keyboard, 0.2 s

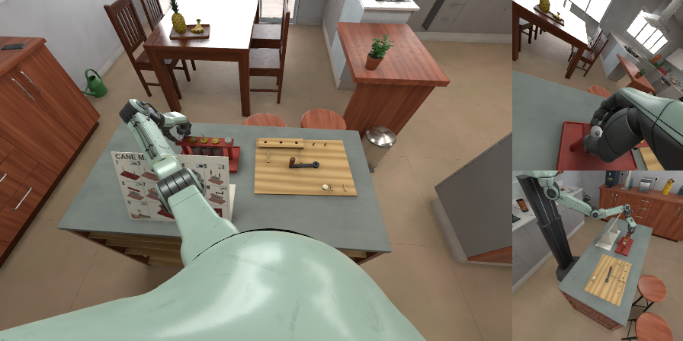R -340 689 648, 0 100 0, 54 0 84, 24, tips 29 35 148, 31 75 149, 5 79 150, -13 51 67. Base. Head 11 56. Camera 848, 0 83 56, 100 0 0

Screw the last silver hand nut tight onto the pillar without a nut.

> z14 thumb -7 -5 1 index 0 7 1 middle 1 2 -1 ring 0 -1 5
